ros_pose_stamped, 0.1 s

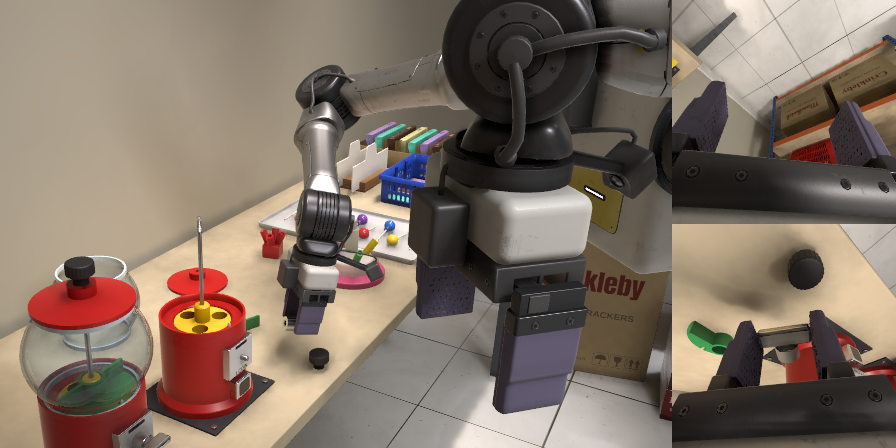R 359 -242 78, 19 2 -98, -8 100 1, 45. L 423 398 426, 0 0 -100, 0 100 0, 94. Base. Camera 628 731 649, -29 -88 -38, -95 30 4
right_pose: {position: {x: 0.3591, y: -0.2417, z: 0.0776}, orientation: {x: -0.039, y: 0.995, z: 0.008, w: 0.094}}
right_gripper: {position: 0.0448}
left_pose: {position: {x: 0.4228, y: 0.3979, z: 0.4257}, orientation: {x: 0.000, y: -1.000, z: -0.001, w: 0.000}}
left_gripper: {position: 0.0940}
base: {forward: 0.0000, left: 0.0000, turn_left: 0.000}

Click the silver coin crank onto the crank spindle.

right_pose: {position: {x: 0.3791, y: -0.1907, z: 0.0894}, orientation: {x: 0.110, y: 0.993, z: -0.002, w: 0.049}}
right_gripper: {position: 0.0351}
left_pose: {position: {x: 0.4230, y: 0.3981, z: 0.4258}, orientation: {x: 0.000, y: -1.000, z: 0.000, w: 0.000}}
